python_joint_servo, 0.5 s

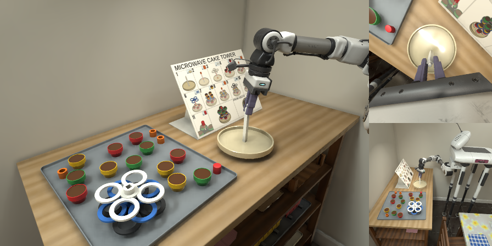R joints 73 95 -74 130 -77 89 7, 613 -16 147, 10 14 -98, 78 -62 0, 16. Torso joints 632. Base. Camera 179 615 482, 69 -56 -46, -65 -76 -4
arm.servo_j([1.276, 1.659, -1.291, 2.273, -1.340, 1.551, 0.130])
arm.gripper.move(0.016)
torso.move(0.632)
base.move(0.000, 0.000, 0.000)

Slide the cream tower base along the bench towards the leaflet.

arm.servo_j([1.184, 1.667, -1.334, 2.227, -1.378, 1.521, 0.169])
arm.gripper.move(0.006)
